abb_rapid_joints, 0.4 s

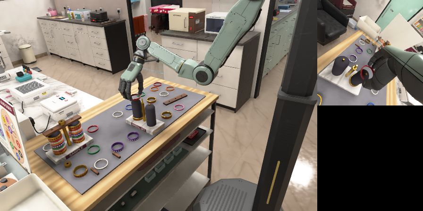R joints -2 20 94 38 -102 -66, 586 144 180, 1 1 -100, 16 99 1, 54, tips 20 17 148, 27 91 150, 5 90 150, -16 85 146. Torso joints 773. Base. Camera -92 942 723, 48 -71 -51, -85 -52 -7
MoveAbsJ [-2.0,20.4,94.4,37.8,-102.3,-66.5], vmax, fine, tool0;
g_MoveTo 54.0;
Set_thumb [19.8,17.4,148.5];
Set_index [27.2,91.3,150.3];
Set_middle [5.3,89.8,150.2];
Set_ring [-16.0,84.5,145.6];
Set_torso [773.3];
Set_base [0.0,0.0,0.0];

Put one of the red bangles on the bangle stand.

MoveAbsJ [-2.0,18.7,88.2,37.0,-96.1,-71.3], vmax, fine, tool0;
g_MoveTo 39.3;
Set_thumb [19.9,21.4,148.1];
Set_index [27.1,88.8,150.1];
Set_middle [5.4,88.4,150.0];
Set_ring [-16.0,84.9,145.6];
